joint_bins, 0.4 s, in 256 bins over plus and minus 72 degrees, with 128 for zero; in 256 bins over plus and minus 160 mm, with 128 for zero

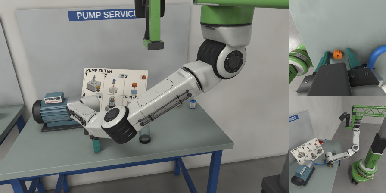R joints -100 60 89 71 -61 -82 -69, 611 442 864, 0 0 -100, 99 11 0, 56. Torso joints 540. Base. Camera -266 331 1508, 90 -14 -42, -16 -99 -3

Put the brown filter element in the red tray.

127 130 127 132 126 125 132 152 128 128 128 128
